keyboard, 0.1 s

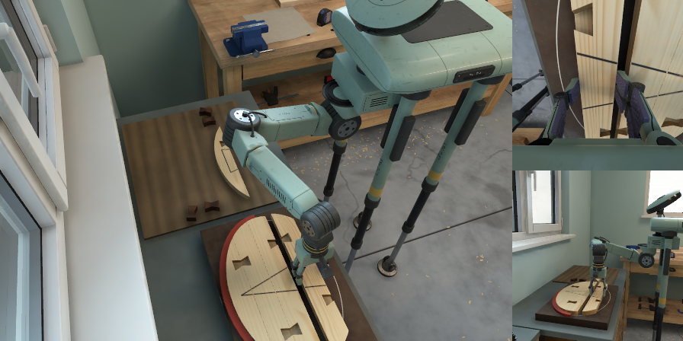R 150 1028 525, 0 100 0, -94 0 -33, 57. Base. Camera 1097, 0 76 65, 100 -1 0

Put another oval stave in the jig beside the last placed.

> z15
